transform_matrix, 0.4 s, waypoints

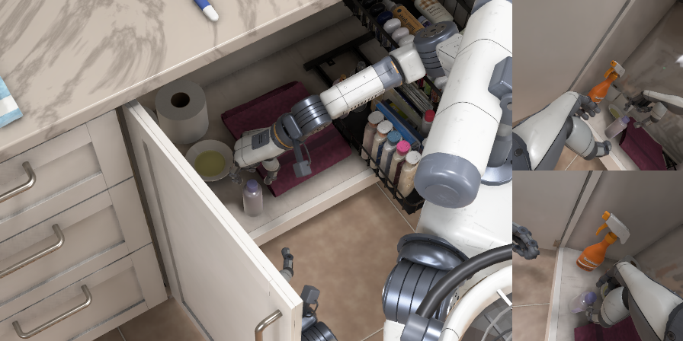R 455 -118 126, 2 3 -100, 90 43 3, 26, tips 15 18 124, 15 76 125, 6 43 74, -10 41 66, -21 39 59. L 366 14 113, 34 -90 -28, -94 -35 0, 57, tips 15 -11 124, 21 -82 125, 4 -83 125, -13 -83 121, -28 -85 109. Camera 41 672 1585, 24 -47 -85, -91 -42 -2
right matrix: -0.428 0.904 0.023 0.455 0.904 0.427 0.031 -0.118 0.018 0.034 -0.999 0.126; gripper: 0.026; thumb: 0.015 0.018 0.124; index: 0.015 0.076 0.125; middle: 0.006 0.043 0.074; ring: -0.010 0.041 0.066; little: -0.021 0.039 0.059
left matrix: 0.094 -0.935 0.341 0.366 -0.261 -0.353 -0.898 0.014 0.961 -0.005 -0.277 0.113; gripper: 0.057; thumb: 0.015 -0.011 0.124; index: 0.021 -0.082 0.125; middle: 0.004 -0.083 0.125; ring: -0.013 -0.083 0.121; little: -0.028 -0.085 0.109

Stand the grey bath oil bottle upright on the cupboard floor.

right matrix: -0.429 0.903 0.021 0.410 0.903 0.428 0.030 -0.127 0.018 0.032 -0.999 0.161; ring: -0.010 0.040 0.066
left matrix: 0.094 -0.935 0.341 0.367 -0.261 -0.353 -0.898 0.014 0.961 -0.005 -0.277 0.114; gripper: 0.056; index: 0.020 -0.083 0.126
